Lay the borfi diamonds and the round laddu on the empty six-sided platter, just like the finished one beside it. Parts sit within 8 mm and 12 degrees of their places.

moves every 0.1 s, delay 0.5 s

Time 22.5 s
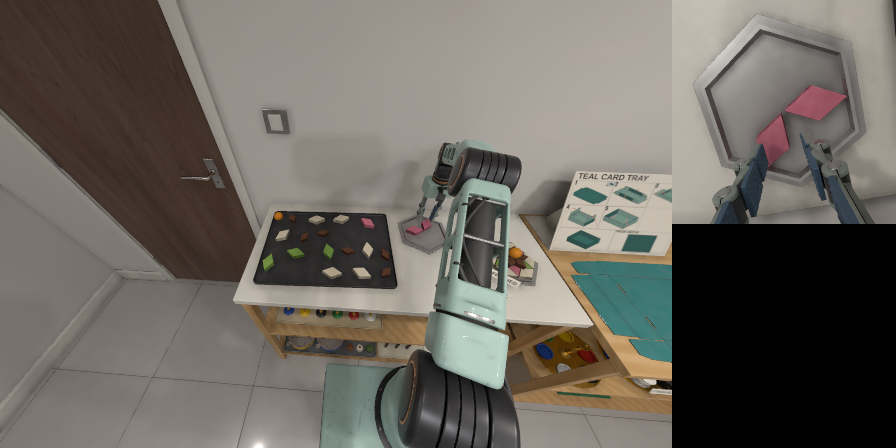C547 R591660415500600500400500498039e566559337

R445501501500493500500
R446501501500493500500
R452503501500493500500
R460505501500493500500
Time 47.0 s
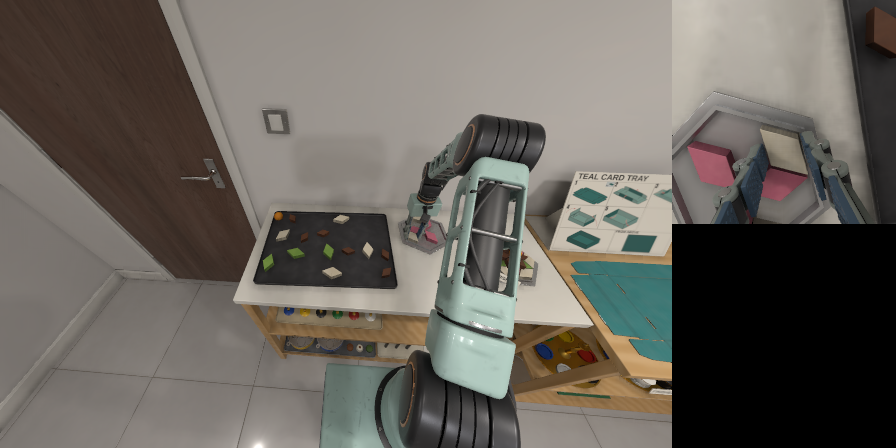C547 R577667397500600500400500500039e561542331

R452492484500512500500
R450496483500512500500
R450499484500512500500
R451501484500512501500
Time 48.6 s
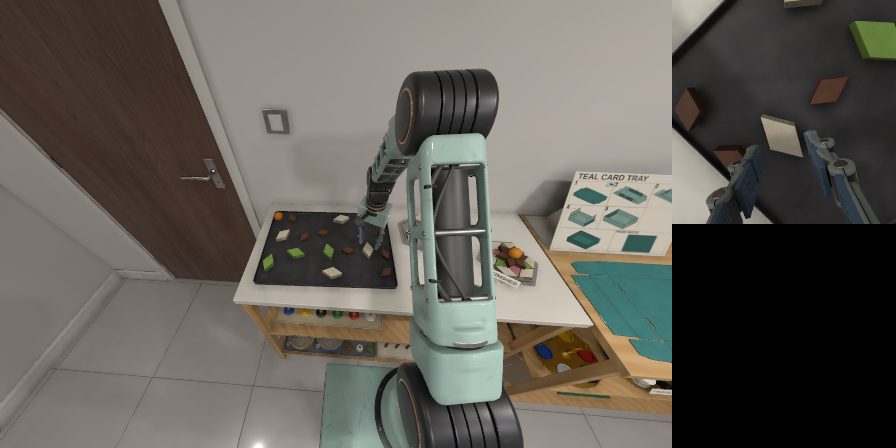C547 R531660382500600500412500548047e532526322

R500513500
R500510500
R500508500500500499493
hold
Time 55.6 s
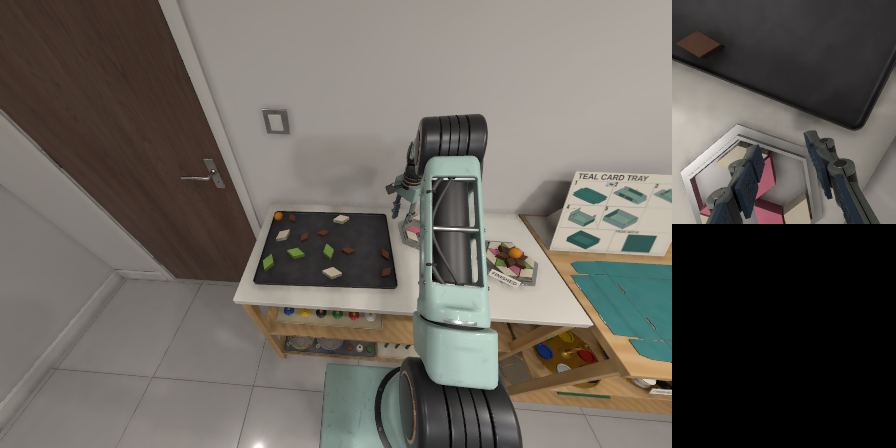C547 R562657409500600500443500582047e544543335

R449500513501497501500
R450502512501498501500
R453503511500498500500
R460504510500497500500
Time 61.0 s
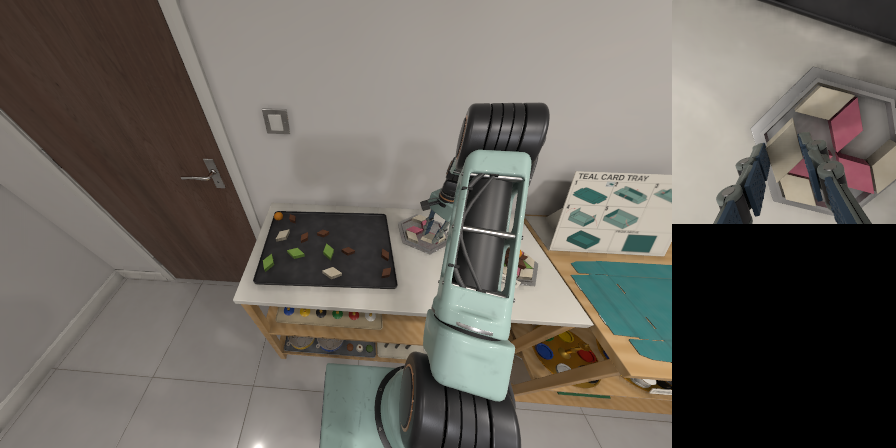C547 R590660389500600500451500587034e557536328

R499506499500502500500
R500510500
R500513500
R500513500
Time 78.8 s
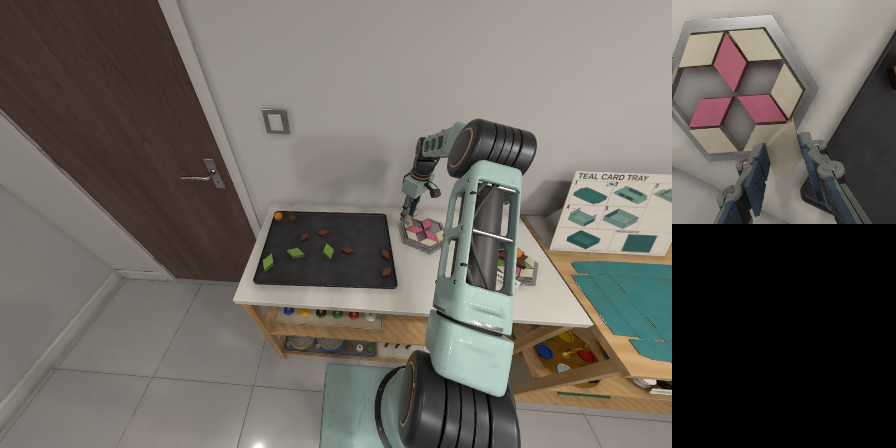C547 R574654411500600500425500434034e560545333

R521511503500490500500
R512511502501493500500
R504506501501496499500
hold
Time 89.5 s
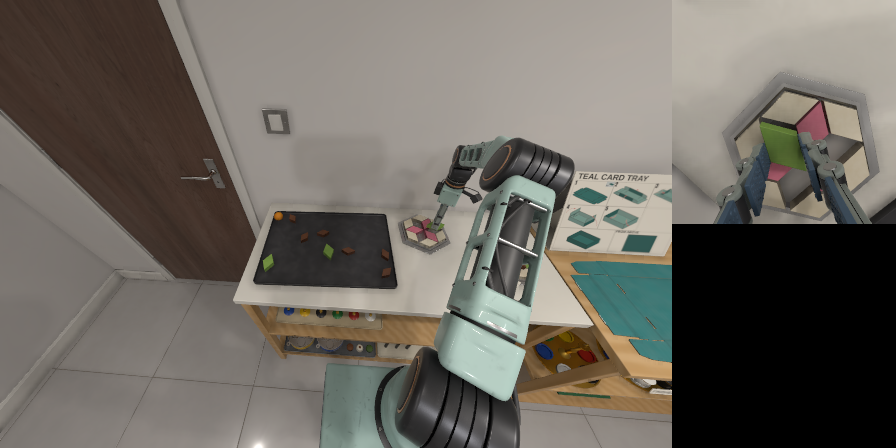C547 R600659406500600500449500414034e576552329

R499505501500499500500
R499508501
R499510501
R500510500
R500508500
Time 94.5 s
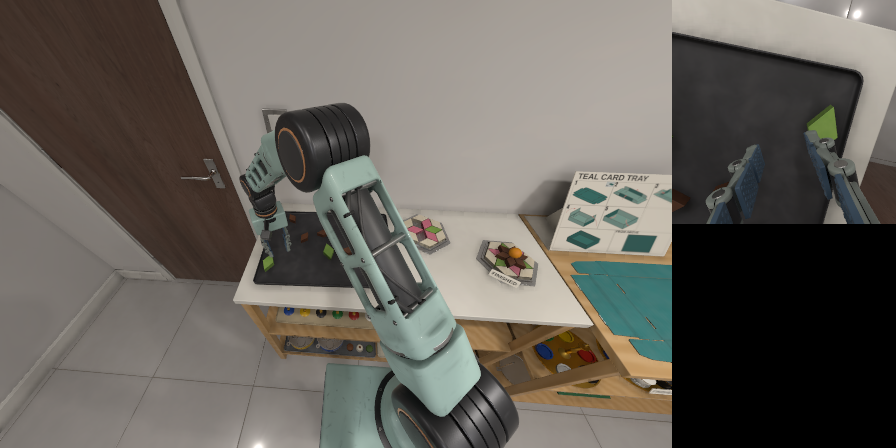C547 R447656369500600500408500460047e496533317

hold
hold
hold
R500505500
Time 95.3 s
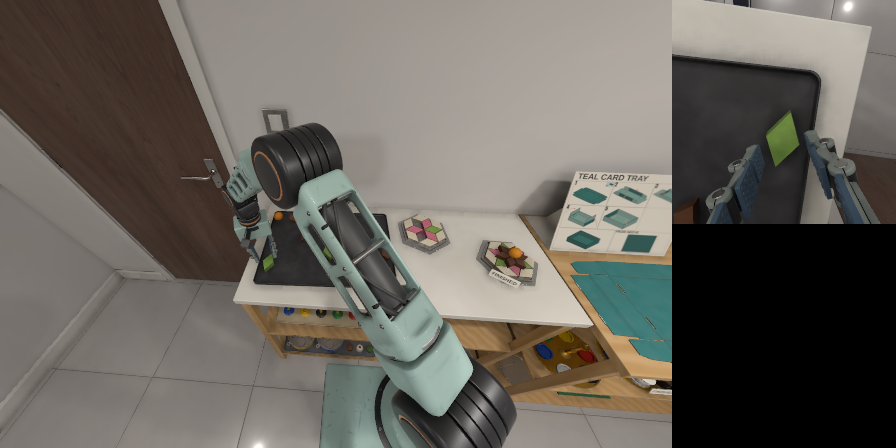C547 R438661367500600501406500467047e488539316

R500507500499500500493
R500504500
hold
hold
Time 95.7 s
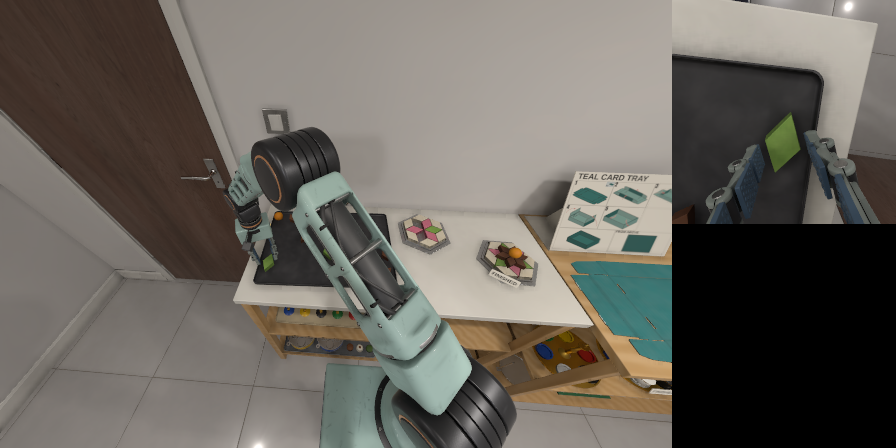C547 R438665367500600500406500467047e487541317

R500500500501500500492
hold
R500500500500500500500
hold
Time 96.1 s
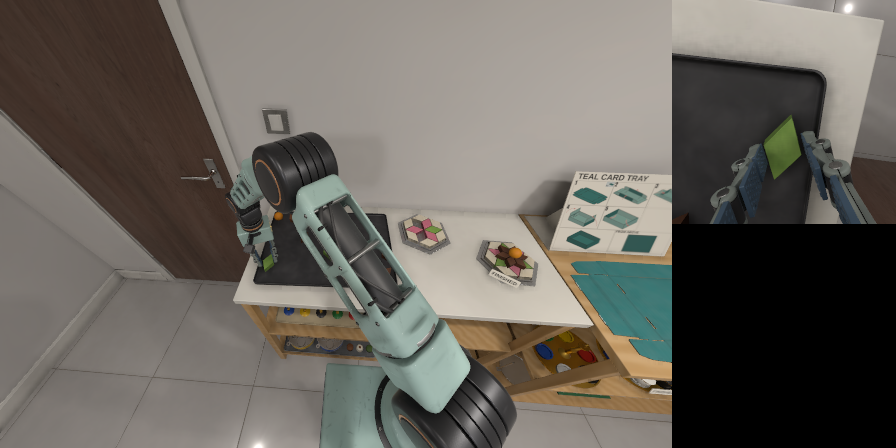C547 R438667367500600500406500467040e487543318

hold
hold
R500494500
R501487500
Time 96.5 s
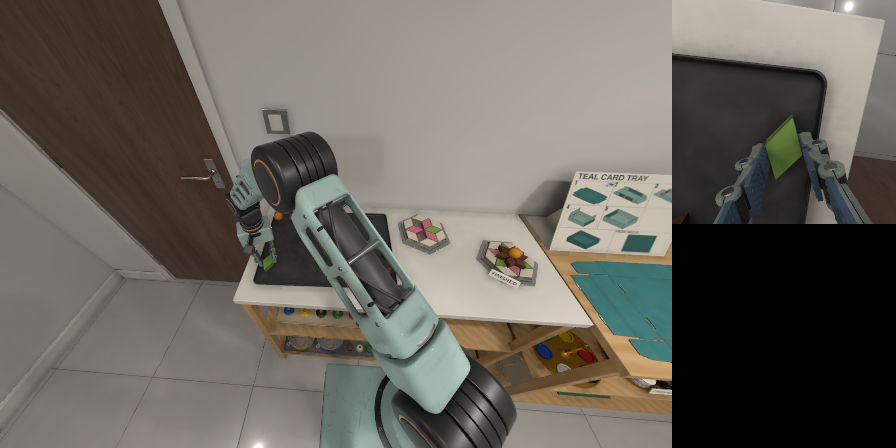C547 R438667367500600500406500467035e486543318

R507477502500501500500
R516473503500502500500
R531475507500503500500
R544482509499503500500
R551491511499503500500
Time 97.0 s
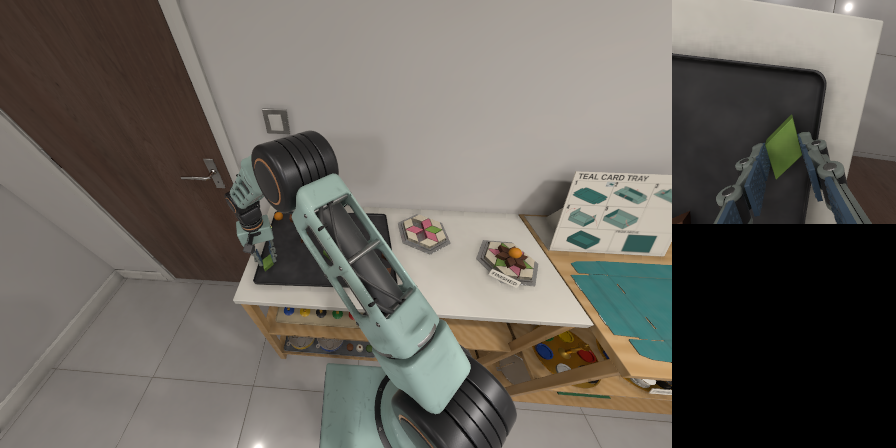C547 R438666367500600500406500467034e487543317

R553497511500503500500
R553499511500504499500
R552499511500504499500
R553500511500503500500
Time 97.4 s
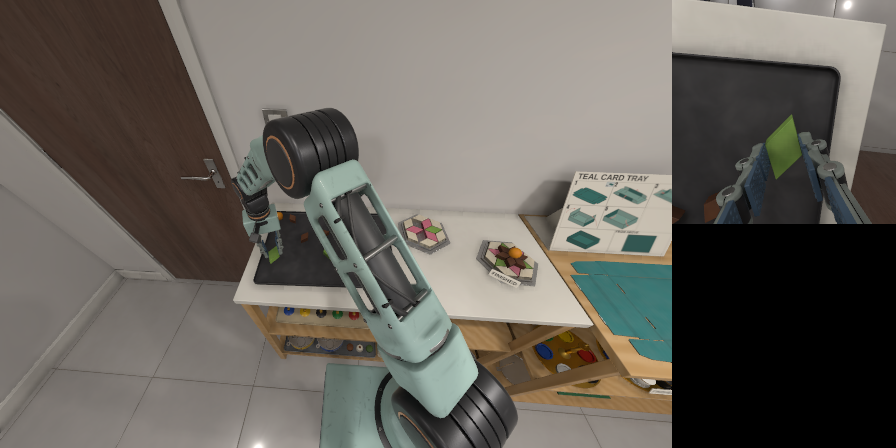C547 R448655369500600500405500470034e493535316

R553500511500503500500
R553500510499503499500
R552500510499503499500
R553500511500503499500
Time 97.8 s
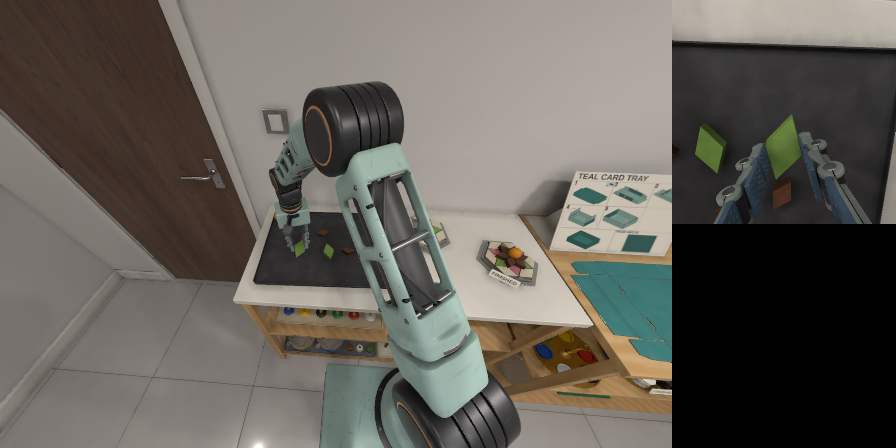C547 R470654374500600500403500475034e505528316

R553500511500503500500
R553500511500503500500
R554500511500503499500
R553500511500503499500
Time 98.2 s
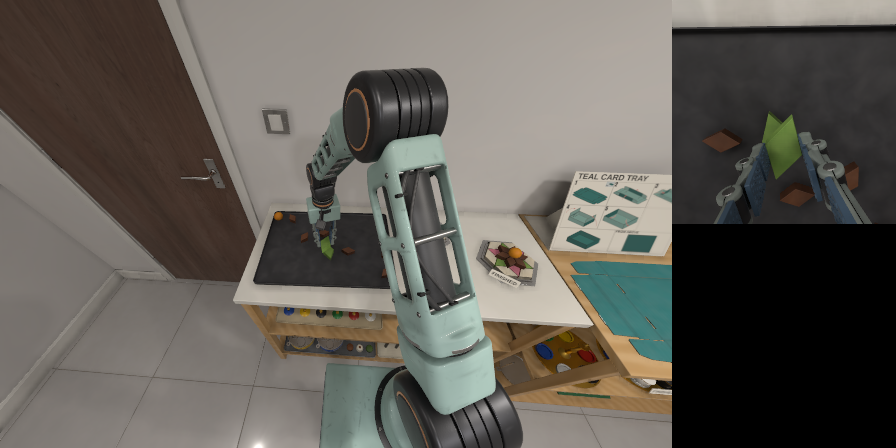C547 R493654378500600500402500479034e516525318

R552500511500504499500
R553500511500504500500
R553500511500503500500
R553500511500503499500
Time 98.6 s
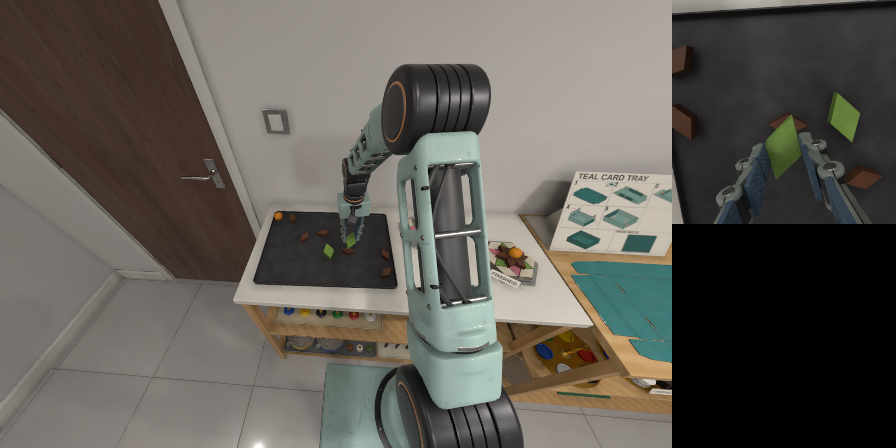C547 R516654383499600500401499484034e527524320

R552500511500503499500
R553500511501503500500
R554500510501503500500
R552501510500503499500
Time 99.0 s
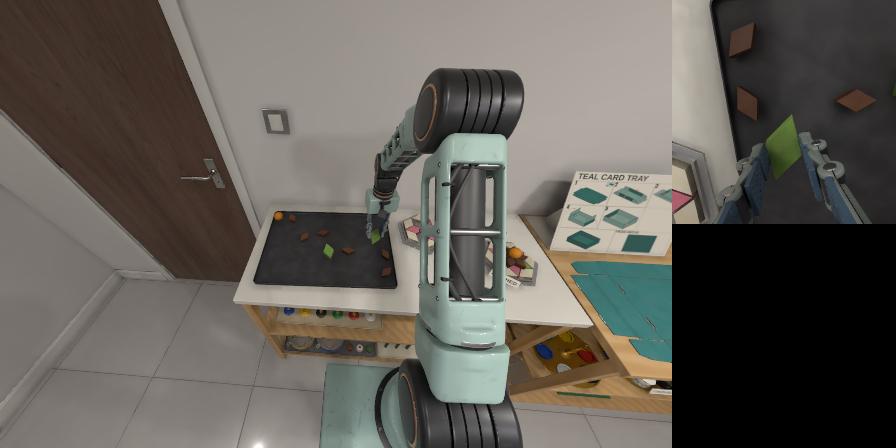C547 R539654388500600500401500489034e538526322

R548503510500503499500
R541507509500503500500
R533510507500504500500
R520511504
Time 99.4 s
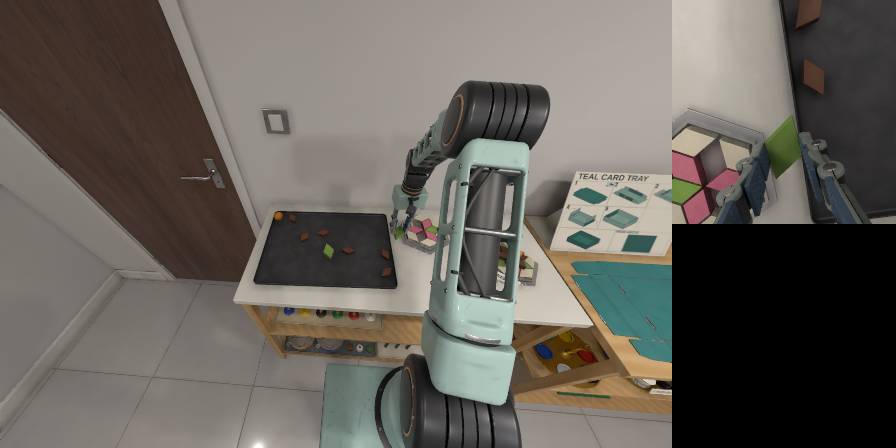C547 R562654393499600500400500494034e549529324

R509509502501502499500
R503505501
hold
hold
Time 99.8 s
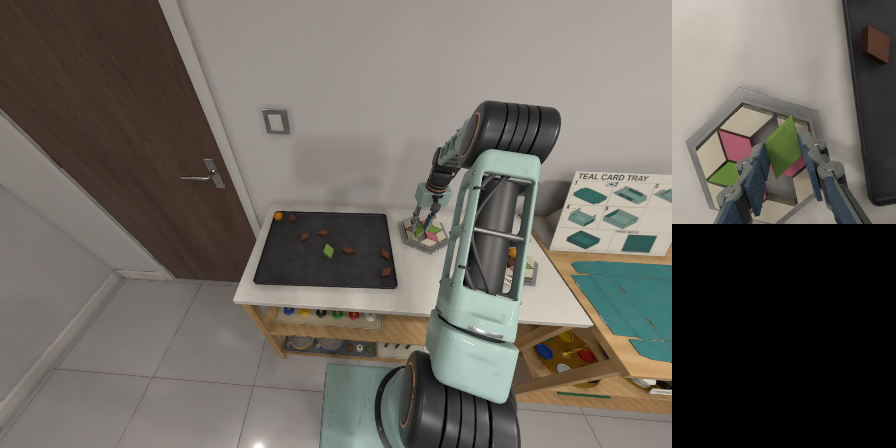C547 R582656397499600499400499498034e559536327

hold
R500503501500501500500
R500506501
R500509501
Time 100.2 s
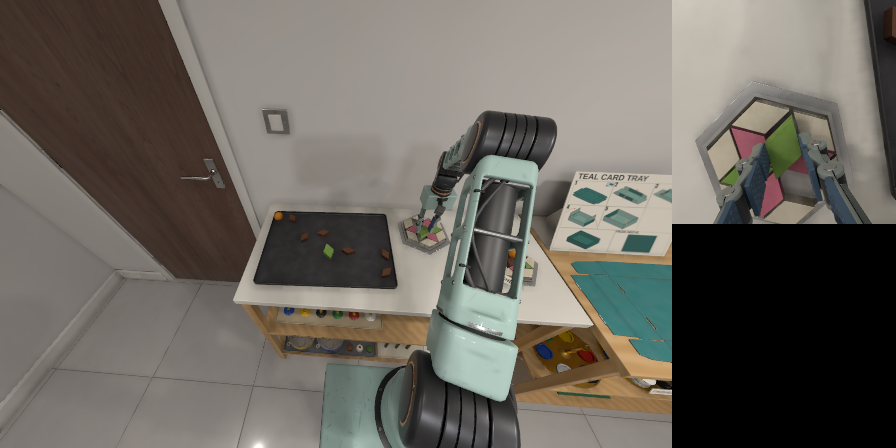C547 R586659398500600500400500501034e562540329

R500510500
R500510500
R500509500
R500506500
R500504500
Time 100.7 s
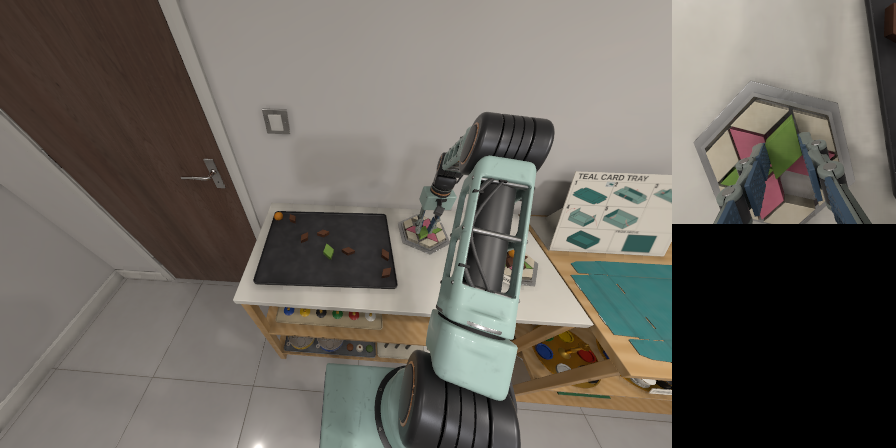C547 R586660398500600500400500502034e562541330

hold
hold
hold
R500500499500500500505
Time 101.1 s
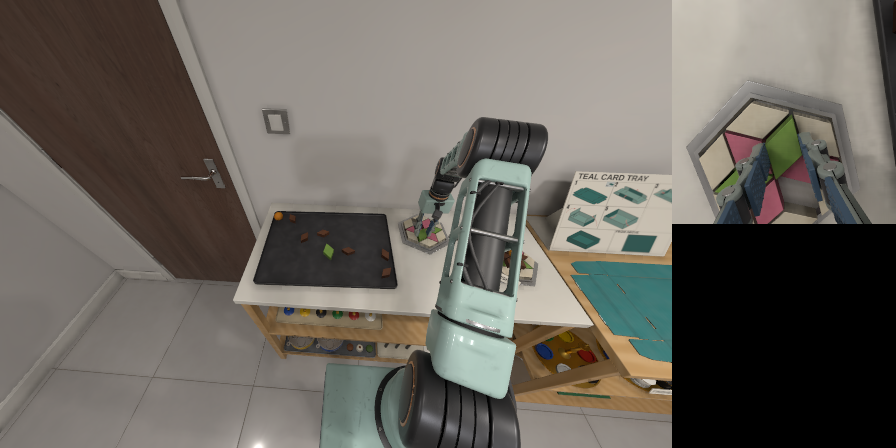C547 R586665398500600500400500502034e562543331

hold
R500500500
hold
R499497500
R499491500
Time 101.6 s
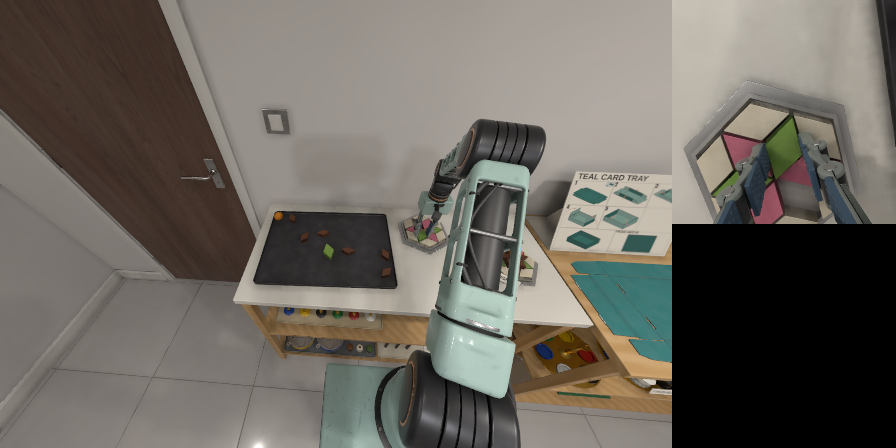C547 R586666398500600500400500502034e562544331

R494484499500501500500
R483479497500503500500
R470480494500503500508
R458486491500503500500
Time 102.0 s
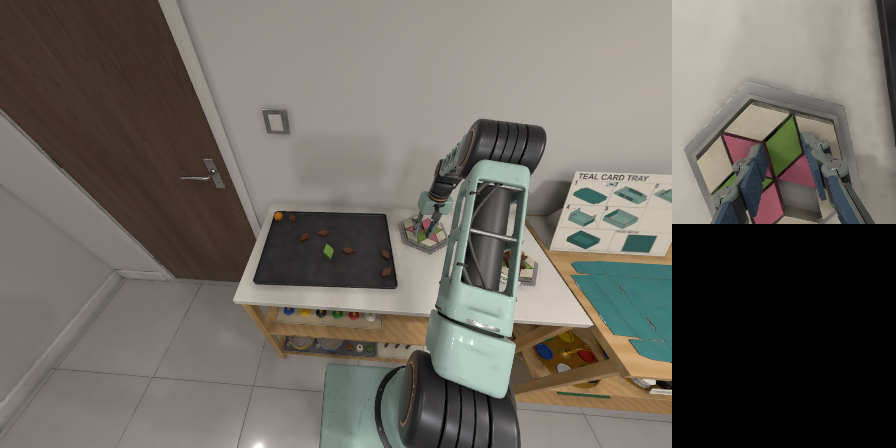C547 R586666398500600500400500502039e562544331

R450492490500504500500
R447497490499504500500
R447499490499504501500
R447500490500503501500
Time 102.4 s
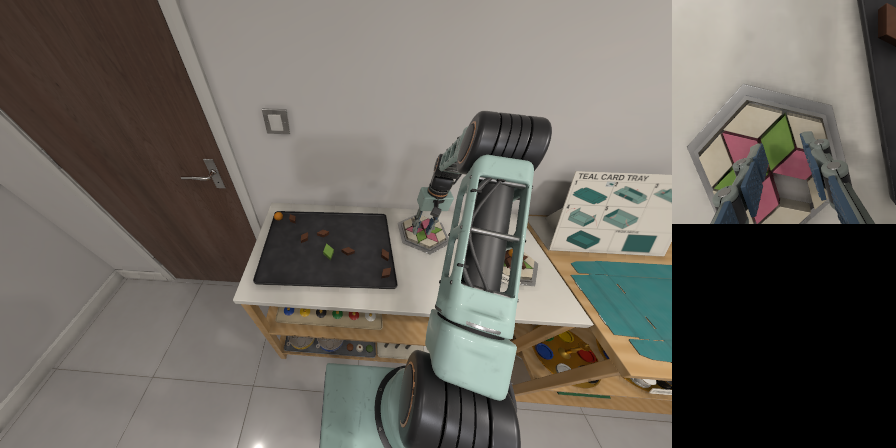C547 R582660397500600500400500504039e559539329

R447500489500503500500
R447500490500504500500
R447500490500504501500
R448500490500503501500
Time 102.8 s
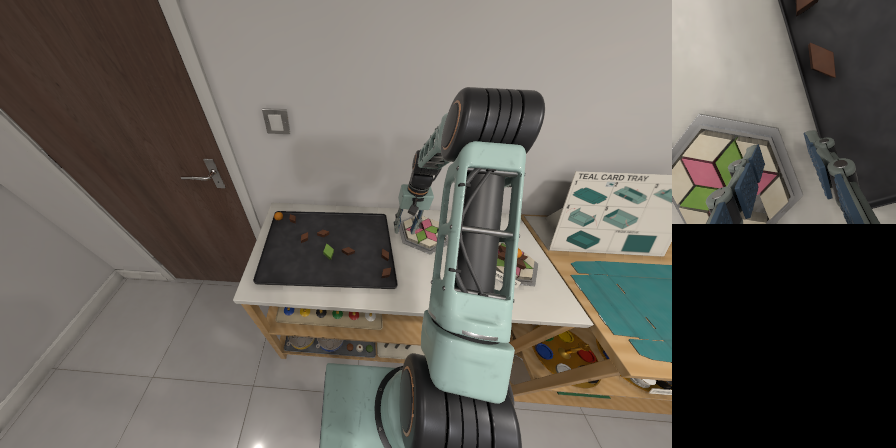C547 R562656393501600500400501509047e548531326

R448500489499503500500
R447500490500504500500
R448501490500504501500
R449502490500503501500
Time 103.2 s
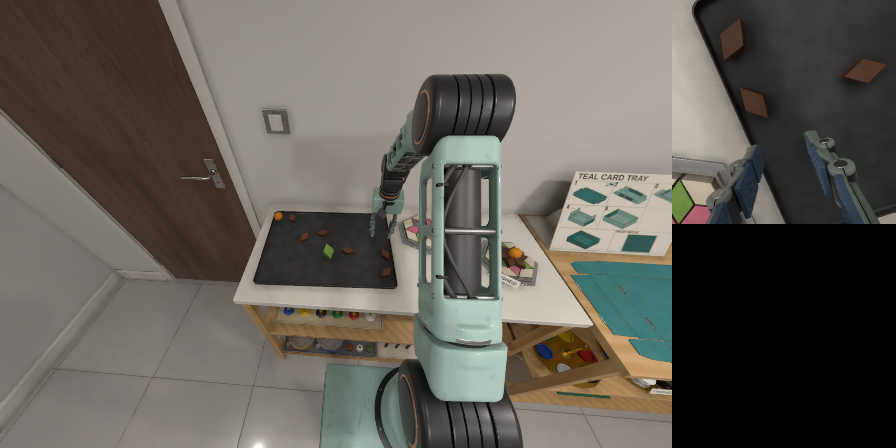C547 R542656389500600500401500514047e536527323

R455505492500503501500
R462508493500504500500
R475509495500503500500
R485510497500502501500
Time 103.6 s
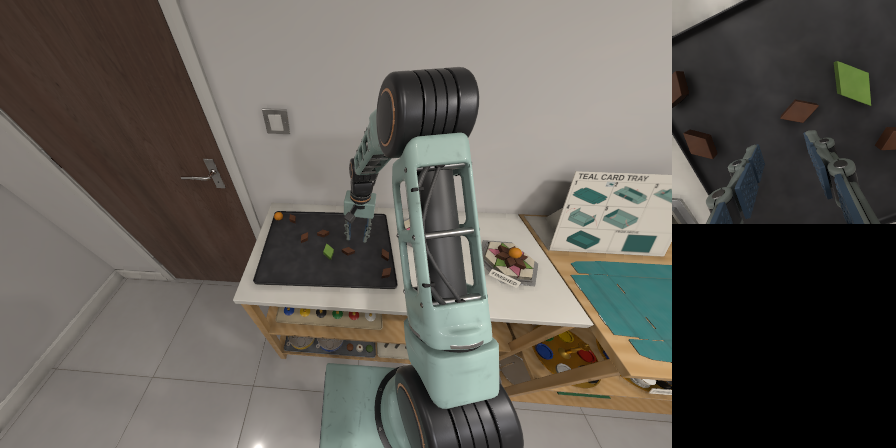C547 R516656384501600500402501520047e524525320

R494508499500502501500
hold
hold
hold
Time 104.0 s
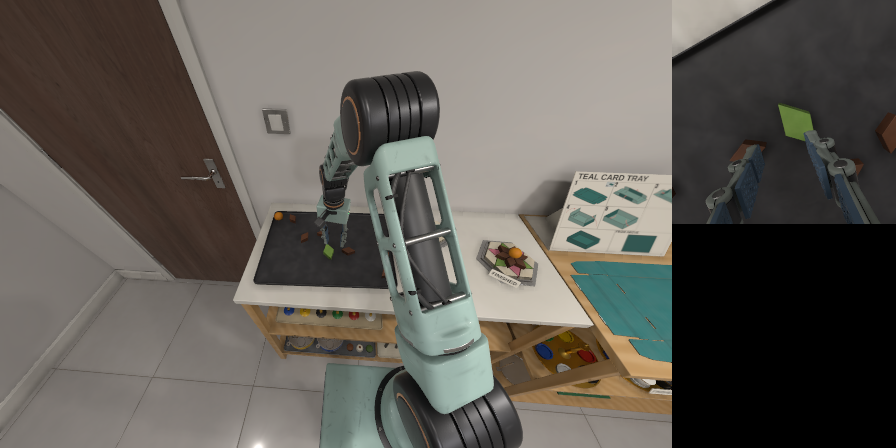C547 R499657380500600500403500525047e514527319

R500504500
R500509500
R500512500
R500512501
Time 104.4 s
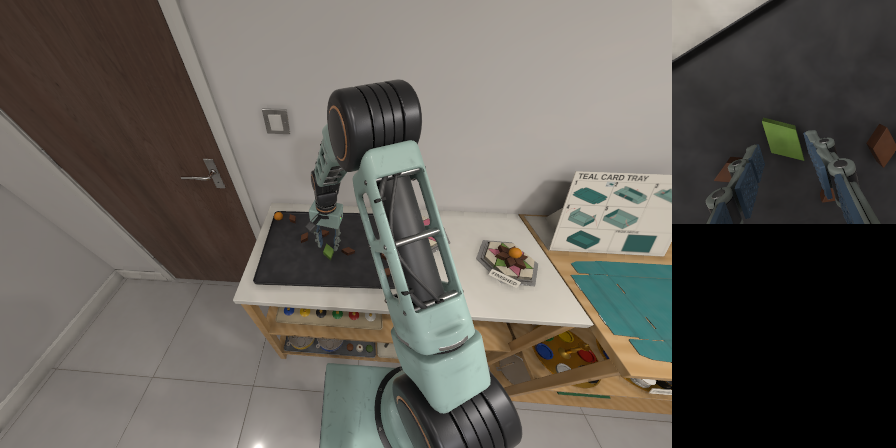C547 R493661379500600500404500528047e511529320

R500510500
R500507500500500500493
R500503500
R500502500
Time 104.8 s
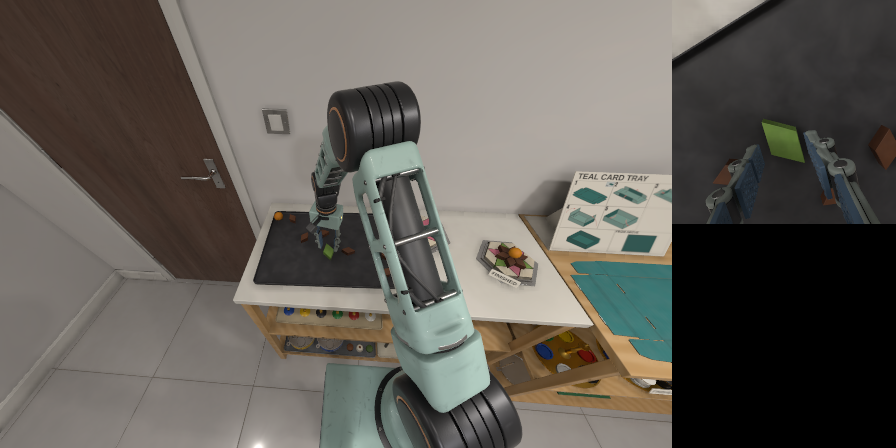C547 R493663379500600500404500528047e511530321

R500501500500500500491
hold
hold
hold
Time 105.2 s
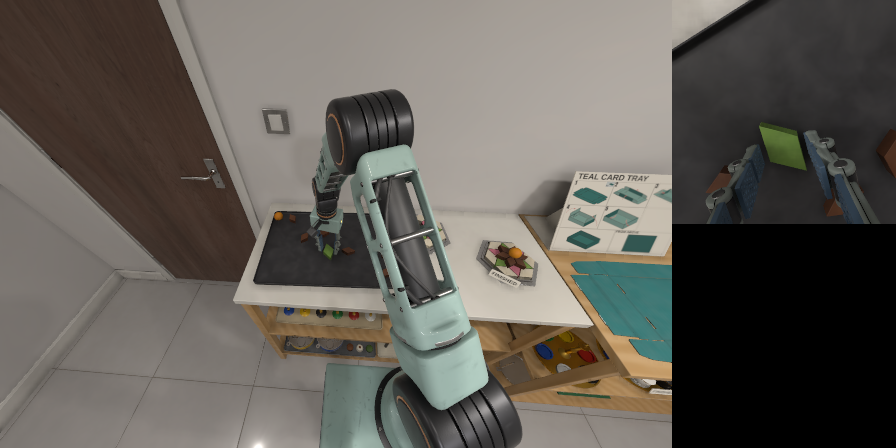C547 R493667379500600500404500528047e510532323

hold
hold
R500494500
R501487500
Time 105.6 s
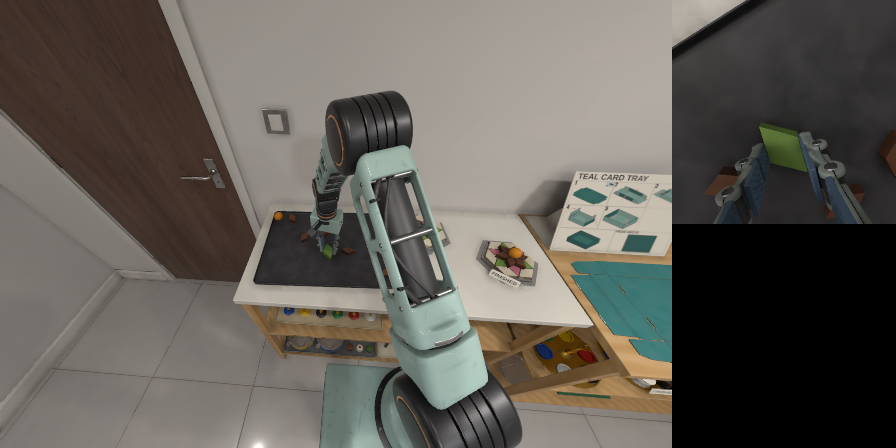C547 R493667379500600500404500528035e510532323

R506478502500498500500
R514472506500497500500
R528475511500497500500
R541482515500497500500
R547491517500497500500
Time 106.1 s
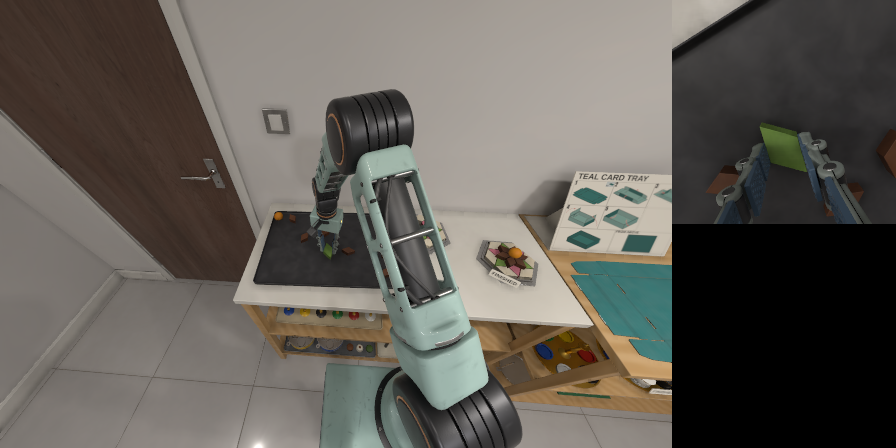C547 R493666379500600500404500528034e510532323

R548497518500497500500
R549500518499496499500
R549500518500496499500
R549500518500497500500
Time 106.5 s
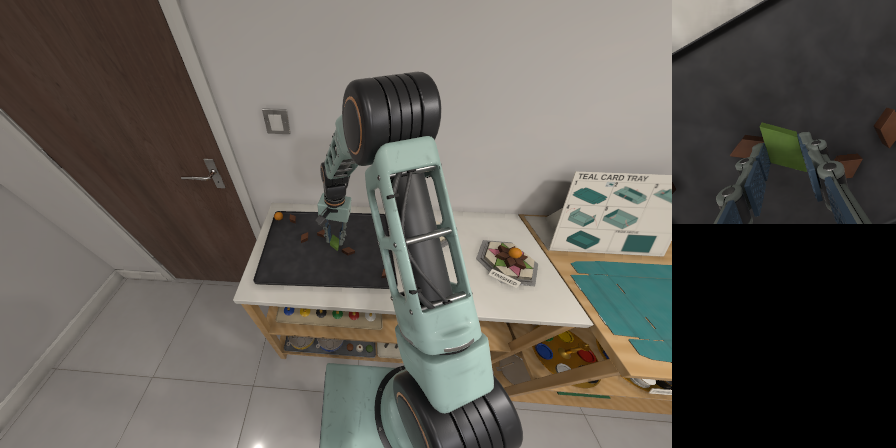C547 R499656382500600500403500525034e516526320

R548500518500497500500
R548500518500497499500
R548500518500497499500
R548500518501496500500
